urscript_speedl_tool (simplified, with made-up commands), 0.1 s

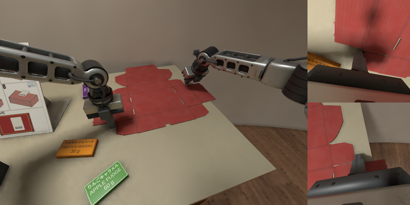R 183 363 579, -15 86 49, 96 -1 29, 0. L -157 366 286, 0 100 -1, 96 0 29, 0. Base. Head -10 42. Camera 379, 0 67 75, 100 0 0

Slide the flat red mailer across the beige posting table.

right: speedl(in_tool([-0.084, 0.014, -0.049, -0.09, 0.01, 0.14]), a=5)
right: rq_move(254)
left: speedl(in_tool([-0.038, -0.009, 0.000, 0.01, 0.06, 0.17]), a=5)
left: rq_move(254)
set_base([0.003, 0.001, 0.00])
set_head([0.00, 0.00])
